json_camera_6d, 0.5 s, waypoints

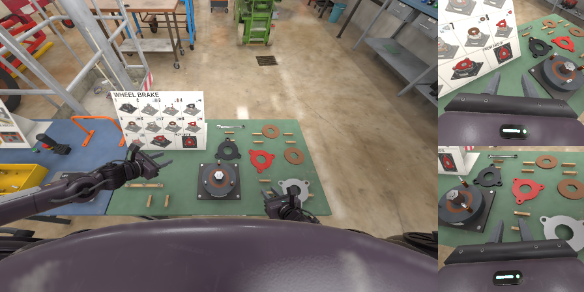R 200 182 612, -18 -24 95, 97 -19 13, 32. L -228 49 646, 50 -22 84, 79 52 -33, 46. Base. Head 0 57. Camera 708, 0 -54 -84
{"right": {"position": [0.200, 0.182, 0.612], "rotation": [-0.152, -0.950, -0.271, 0.973, -0.192, 0.130], "gripper": 0.032}, "left": {"position": [-0.228, 0.049, 0.646], "rotation": [0.362, -0.826, -0.433, 0.787, 0.519, -0.334], "gripper": 0.046}, "base": [0.000, 0.000, 0.000], "head": [-0.001, 0.999]}

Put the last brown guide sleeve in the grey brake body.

{"right": {"position": [0.250, 0.215, 0.615], "rotation": [-0.110, -0.958, -0.265, 0.987, -0.137, 0.089], "gripper": 0.032}, "left": {"position": [-0.228, 0.049, 0.646], "rotation": [0.362, -0.826, -0.432, 0.787, 0.520, -0.333], "gripper": 0.046}, "base": [0.000, 0.000, 0.000], "head": [-0.001, 0.999]}
